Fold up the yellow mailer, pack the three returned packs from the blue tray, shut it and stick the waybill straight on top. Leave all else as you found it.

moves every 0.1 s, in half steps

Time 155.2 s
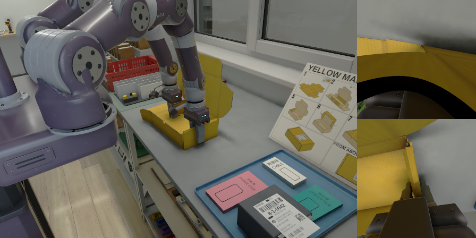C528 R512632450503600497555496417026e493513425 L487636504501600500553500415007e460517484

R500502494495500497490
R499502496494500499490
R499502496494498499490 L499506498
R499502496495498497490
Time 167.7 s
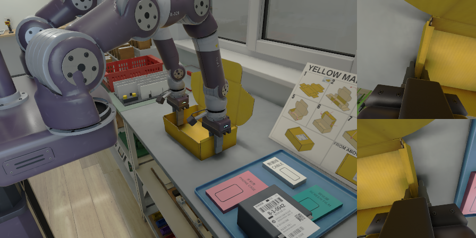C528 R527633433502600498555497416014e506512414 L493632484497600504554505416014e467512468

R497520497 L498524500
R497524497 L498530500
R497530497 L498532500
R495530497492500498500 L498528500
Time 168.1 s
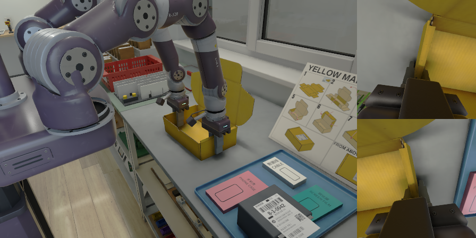C528 R528633433504600497555496416014e506513414 L493634484498600504554505416015e468514469

R494524499 L498520500
R494510499 L498508500
R494498499 L498498500
R494496499 L498494500
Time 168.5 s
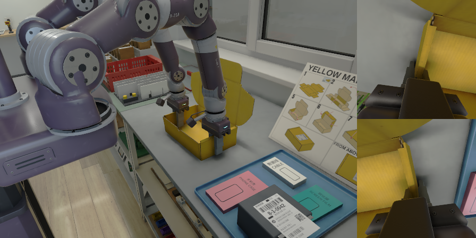C528 R527634433504600497555496416014e506513414 L493635484498600504554504416015e467514469

hold
hold
hold
R498498500495500497510 L498498500506500501510
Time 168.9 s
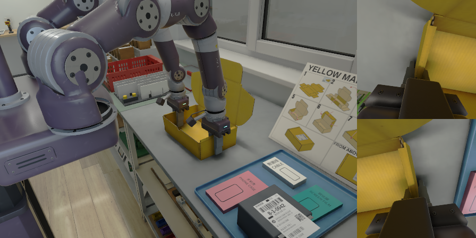C528 R527633433503600496555496416014e506512414 L493634484497600504554505416015e467513469

R498500500495500497504 L500498500506500501504
R498496500 L500494500
R498476500 L498476501501500502500
R498454500500498500497 L498454500500500500497
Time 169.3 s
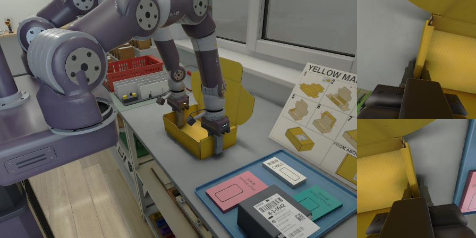C528 R527632433504600495554494416019e505511415 L493632484497600505554506416019e467512468

R498444500502498500509 L498444500
R496446499 L499446498500500500500
R498466500 L498466500
hold
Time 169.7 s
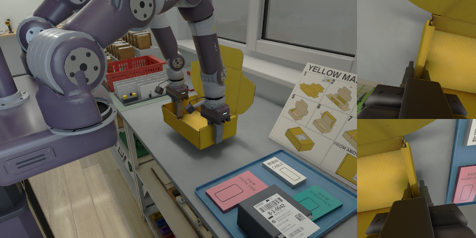C528 R527621433504600496555495417018e503502413 L493622483498600505554505416017e465503467

L500498500
R499500498 L500498500500500500500
L499498498
R497498497500500500497 L497498497500500500497
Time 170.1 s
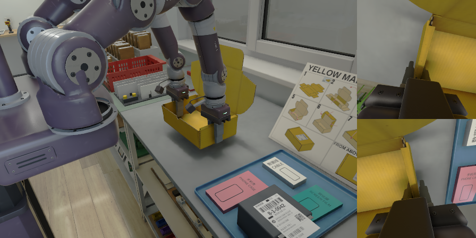C528 R527622433503600496555495417018e503502413 L493622484497600504554505416017e465503467

hold
R500498500500500500497 L500498500500500500497
L500500500502500500497
R498498500498500500497 L500500498502500500497
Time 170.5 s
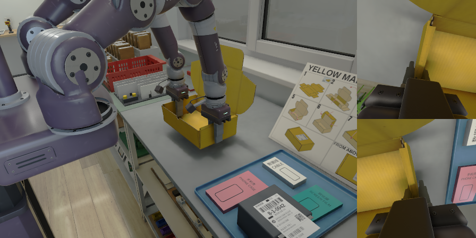C528 R527622433503600496555495417015e504502413 L493622484497600504554505416015e465503467

L499498498
R498500500499500498497 L499498498
R498508500 L500508498502500500497
R498518501500500500500 L500518498
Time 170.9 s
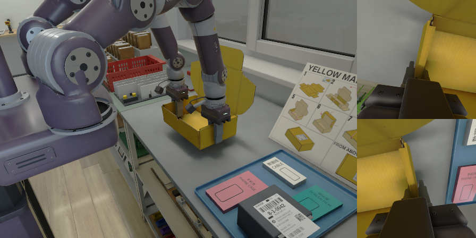C528 R527622433503600496555495416015e504503413 L493623484498600504554504416015e465504467

R497520503503500503500 L500520498497500497500
R497516503509500504500 L501516496491500494500
R495510503513498507497 L501512496487500493497
R496508501515498508497 L499508496488500491497
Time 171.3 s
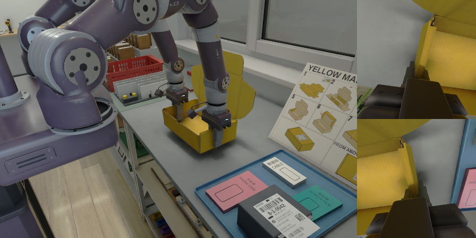C528 R526626434499600502555502417014e506506412 L493627483501600498554497416015e465507470

R498504501515500508500 L499502496488500491500
R500500502513500507500 L500498498488500491500
R500496500509500506507 L500498500491500494507
hold
